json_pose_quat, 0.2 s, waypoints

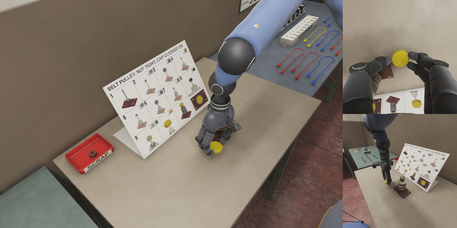R 544 -133 65, 1 1 -100, 35 94 1, 40, tips 0 -32 176, 15 30 178, -15 30 178. Base. Camera 276 385 743, 49 -55 -67, -78 -62 -7
{"arm": {"position": [0.544, -0.133, 0.065], "rotation": [0.003, 0.178, 0.984, 0.004], "gripper": 0.040, "thumb": [0.000, -0.032, 0.176], "index": [0.015, 0.030, 0.178], "middle": [-0.015, 0.030, 0.178]}, "base": [0.000, 0.000, 0.000]}

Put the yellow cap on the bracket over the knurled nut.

{"arm": {"position": [0.548, -0.145, 0.117], "rotation": [0.002, 0.179, 0.984, 0.003], "gripper": 0.025, "thumb": [0.000, -0.028, 0.175], "index": [0.015, 0.028, 0.177], "middle": [-0.015, 0.027, 0.177]}}
